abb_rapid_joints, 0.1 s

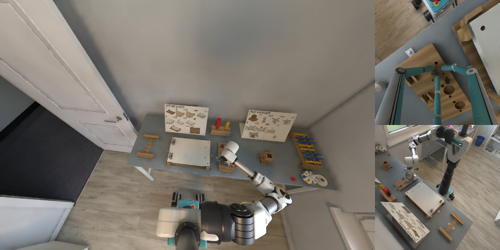R joints 25 56 -44 126 57 -96 29, 428 -287 887, 0 0 -100, 92 40 0, 26, tips 0 -19 199, 17 10 199, -16 10 199. Torso joints 470. Base. Camera 48 -6 1984, 57 4 -82, 6 -100 -1
MoveAbsJ [24.7,56.4,-43.9,125.5,56.7,-96.4,29.4], vmax, fine, tool0;
g_MoveTo 25.9;
Set_thumb [0.0,-19.5,199.1];
Set_index [16.9,9.8,199.4];
Set_middle [-16.5,9.5,199.2];
Set_torso [469.5];
Set_base [0.0,0.0,0.0];

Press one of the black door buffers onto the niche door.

MoveAbsJ [24.3,56.3,-44.1,125.2,56.1,-96.0,29.3], vmax, fine, tool0;
g_MoveTo 25.7;
Set_thumb [0.0,-19.7,199.1];
Set_index [16.3,9.3,199.5];
Set_middle [-16.7,9.7,199.3];
Set_base [-0.1,0.0,0.0];
